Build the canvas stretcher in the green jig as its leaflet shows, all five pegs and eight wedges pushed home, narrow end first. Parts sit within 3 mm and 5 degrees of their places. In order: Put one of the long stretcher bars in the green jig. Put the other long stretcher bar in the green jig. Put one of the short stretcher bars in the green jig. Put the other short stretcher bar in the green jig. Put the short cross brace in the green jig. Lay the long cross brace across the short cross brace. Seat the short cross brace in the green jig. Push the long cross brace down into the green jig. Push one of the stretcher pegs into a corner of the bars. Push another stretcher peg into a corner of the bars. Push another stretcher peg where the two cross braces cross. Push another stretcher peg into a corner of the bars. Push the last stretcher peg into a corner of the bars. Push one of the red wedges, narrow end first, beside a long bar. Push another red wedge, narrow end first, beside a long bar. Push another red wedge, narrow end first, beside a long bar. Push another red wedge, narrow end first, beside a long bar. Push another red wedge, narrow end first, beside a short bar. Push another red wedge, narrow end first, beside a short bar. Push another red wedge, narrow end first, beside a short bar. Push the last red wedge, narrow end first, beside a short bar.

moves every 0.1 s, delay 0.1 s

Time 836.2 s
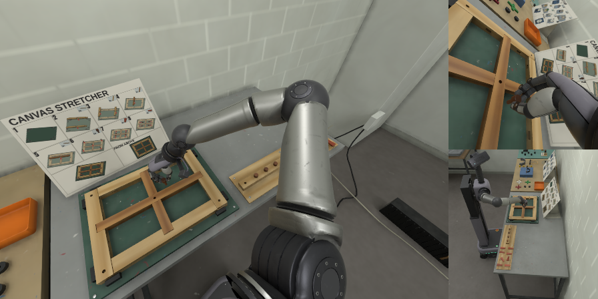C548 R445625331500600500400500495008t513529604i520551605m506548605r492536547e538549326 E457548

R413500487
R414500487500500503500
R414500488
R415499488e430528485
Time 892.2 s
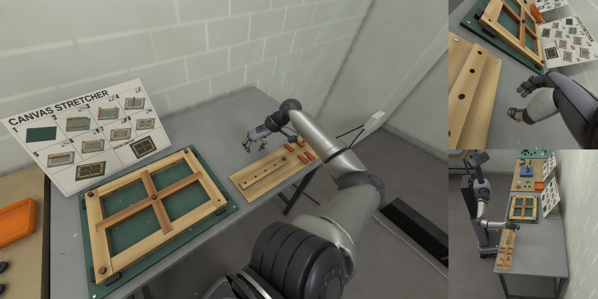C548 R535628366500600502400500495030t513518604i520561606m506561605r492534555e579594300 E457548

R578499491499500500500e507509484
R561499493
R543499495
R525499497
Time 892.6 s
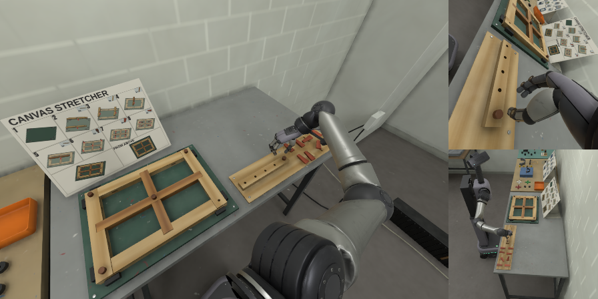C548 R555628364499600501400499495030t513518604i520561606m506561605r492534555e581596296 E457548

hold
hold
hold
hold
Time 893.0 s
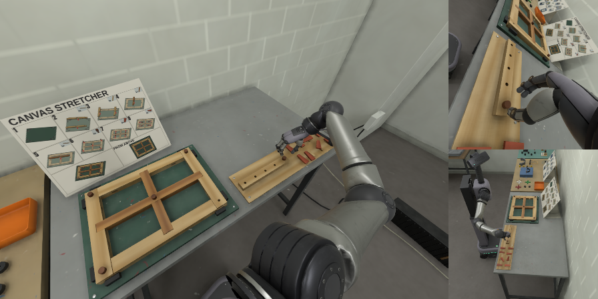C548 R560628364500600501400500495030t513518604i520561606m506561605r492534555e581596295 E457548

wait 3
R499499500
hold
hold
R498509501499500500500
R498519501
R498525501
R498524501
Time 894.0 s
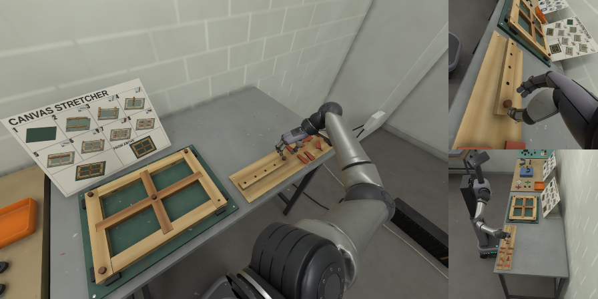C548 R560631364500600500400500495030t513518604i520561606m506561605r492534555e581596296 E457548

R499517500
hold
R499504499
hold
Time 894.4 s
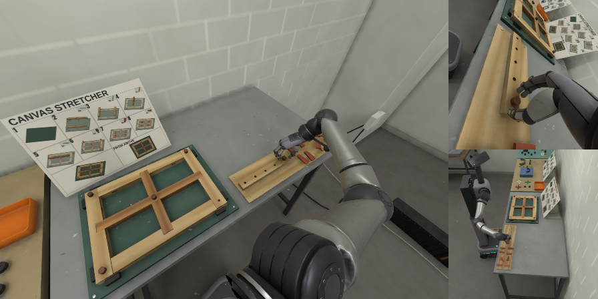C548 R559637365500600500400500495030t513518604i520561606m506561605r492534555e581597296 E457548

hold
hold
Rt500503500i500495500m500496500
Rt500504500i500494500m500495500
Ri500494499
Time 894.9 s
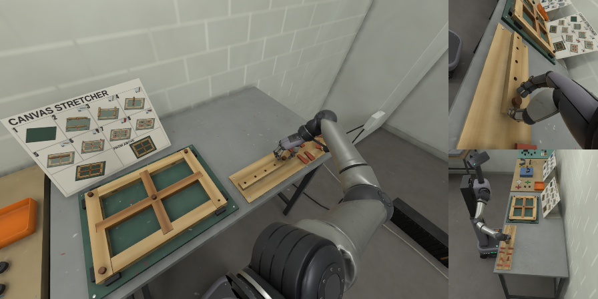C548 R559638365500600500400500495027t513519604i520558606m506559605r492534555e581597295 E457548

Rt500503500i500494499m500495500
Rt500503500i500495500m500495500
Rt500503500m500495500
Rt500504500i500496500m500495500
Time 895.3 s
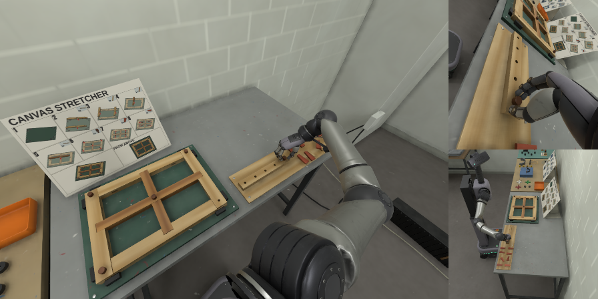C548 R559638365500600500400500495018t513522604i520552605m506553605r492534555e581597295 E457548

Rt500504500i500495500m500495500
Rt500504500i500495500m500495500
Rt500499500i500498500m500499500
Rt500504499i499499499m500498499
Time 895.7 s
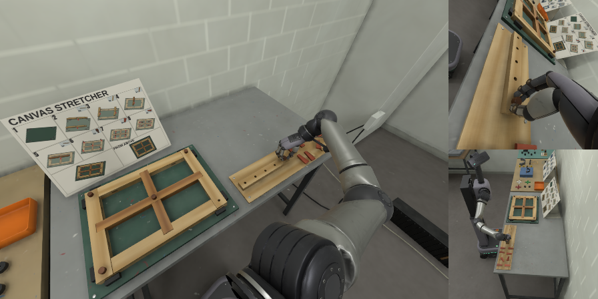C548 R559637365500600500400500495011t513525605i520548606m506548606r492534555e581597295 E457548

Rt501509497i499497498m499497497r500500498
Rt501511497m499496498
Ri499495498m499495498r500500498
Rr500500498
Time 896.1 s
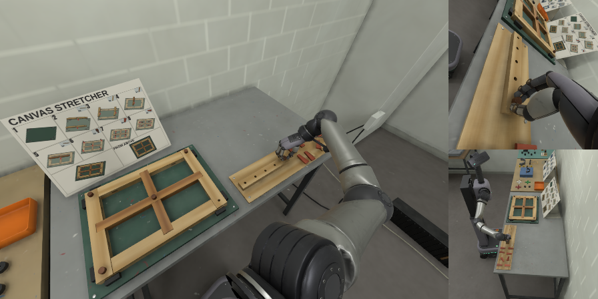C548 R559638365500600500400500495009t513526604i520548605m505548605r492534553e581597295 E457548

Rm500495498r500500498
Rr500500498
hold
Rt500509498r500500498
R499498500
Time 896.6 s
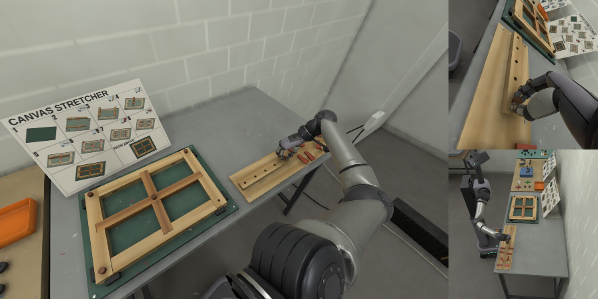C548 R559638365500600500400500495009t513526604i520548605m505548605r492534551e581597295 E457548

R499495500
R499491500r500501498
R499488499
R499486499
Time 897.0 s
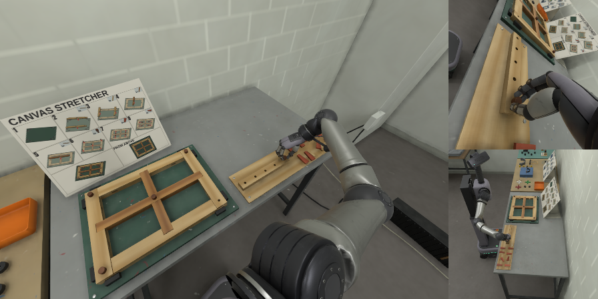C548 R559636365500600500400500495009t513526604i520548605m505548605r492535549e581596296 E457548

R499481499e499499503
R499477500r500501499
R499474500
R499475500
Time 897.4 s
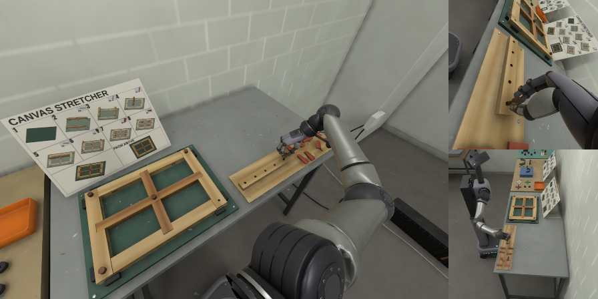C548 R559630365500600500400500495009t513526604i520548605m505548605r492536547e581596296 E457548

R499482499
hold
hold
hold
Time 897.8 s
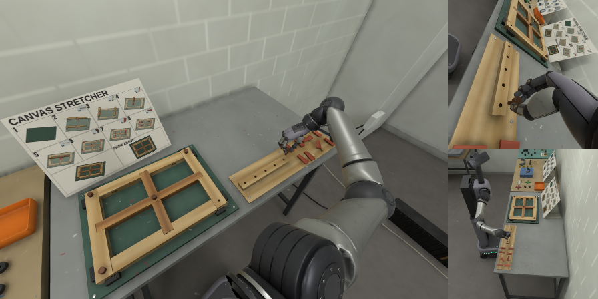C548 R559625365500600500400500495009t513526604i520548605m505548605r492536547e581595297 E457548

hold
B500499499
B498496491
R499499500 B495490475
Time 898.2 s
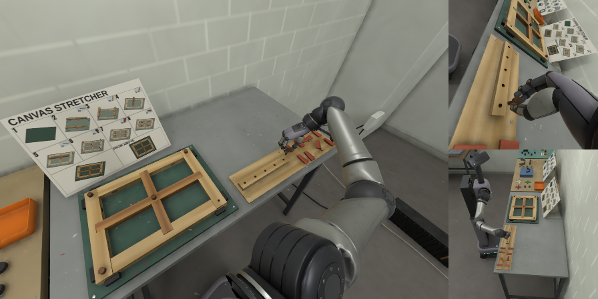C548 R560625365500600500400500495009t513526604i520548605m505548605r492536547e581595297 E457548

B491482459
Rt499509497 B488476446
B486473437
B485472434
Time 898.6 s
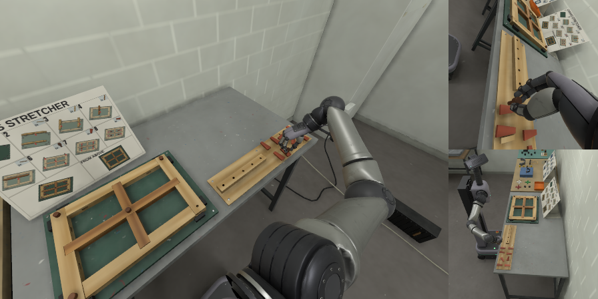C548 R560625365500600500400500495009t513526604i520548605m505548605r492536547e578594298 E457548

B485474437
B487477445
B491482458
B495489474
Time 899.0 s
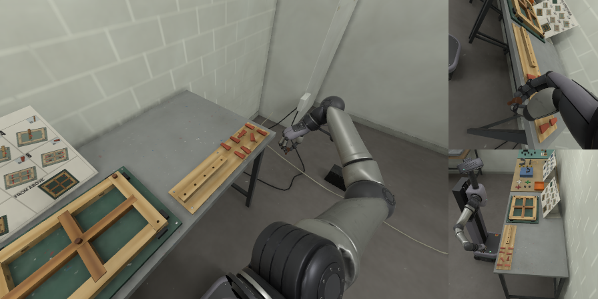C548 R559625365500600500400500495009t512526604i519548605m505548605r492536547e580595297 E457548

hold
hold
hold
hold
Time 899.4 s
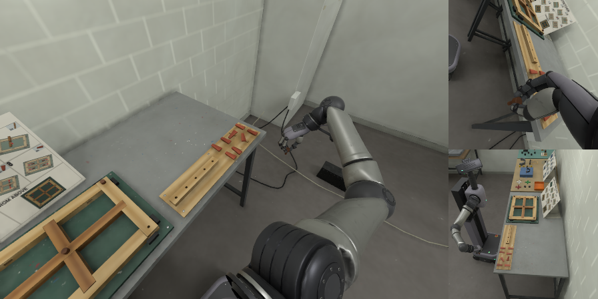C548 R559625365500600500400500495009t512526604i519548605m505548605r492536547e581595297 E457548

hold
hold
hold
R494499497500499500500
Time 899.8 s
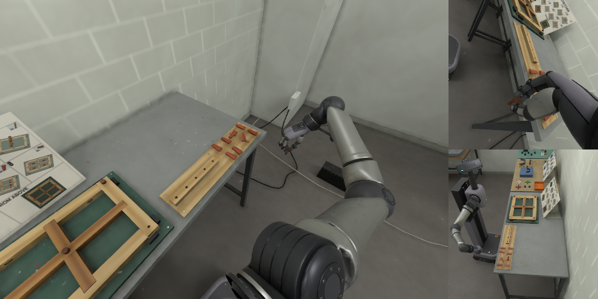C548 R559625365500600500400500495009t512526604i519548605m505548605r492536547e581595297 E457548

R487499493500498500500
R473500487500496500500
R459499480500494499500
R443499473500492499500e501510491
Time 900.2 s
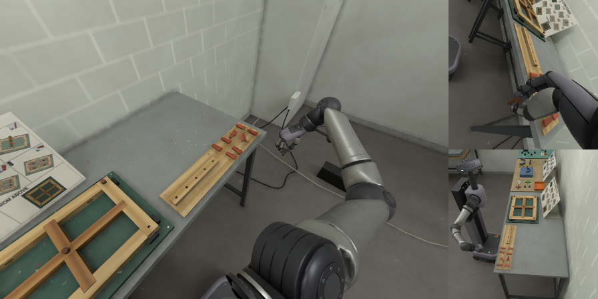C548 R553625361500600500400500491009t512526604i519548605m505548605r492536547e581596295 E457548

R432499468500491499500e500510493
R426499465500490500500e499508496
R423500463500490500500e498503502
R421500463500490500500e496499508
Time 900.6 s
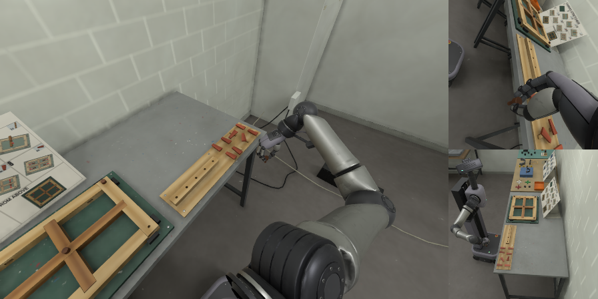C548 R534625353502600500402502482009t512526604i519548605m505548605r492536547e582598293 E457548

R421500462500491500500
R421499462500492500500
R422499461500493500500
R422499460500493500500
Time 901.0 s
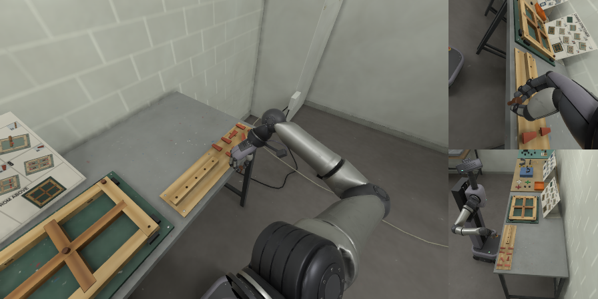C548 R510625342503600501404503473009t512526604i519548605m505548605r492536547e580596297 E457548

R423499459500493500500
R423500458500494500500
R425500457500495500500
R426500456500496500500
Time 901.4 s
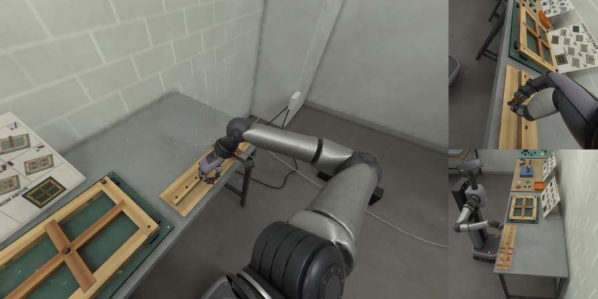C548 R482625327504600501406504465009t512526604i519548605m505548605r492536547e571577314 E457548

R427501454501497500500t501509498
R427501452501497501500
R428501450500497501500
R432500449
